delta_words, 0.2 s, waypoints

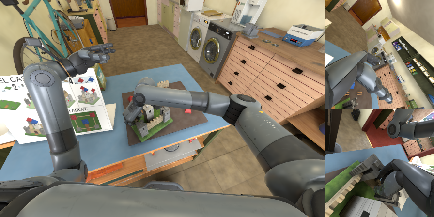R -147 505 317, -5 97 24, -75 12 -65, 16, tips 17 30 123, 25 63 124, 6 63 125, -13 40 67. L -210 195 436, 98 -3 21, 21 -15 -97, 96, tips 17 13 122, 29 -106 123, 6 -107 125, -13 -40 76. Base. Head 3 52. Camera 590, 0 78 62, 100 0 0

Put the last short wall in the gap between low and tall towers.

R open 1t500500500i500501500m500500500r500500500 L right 0t500500500r500501493 B500500500
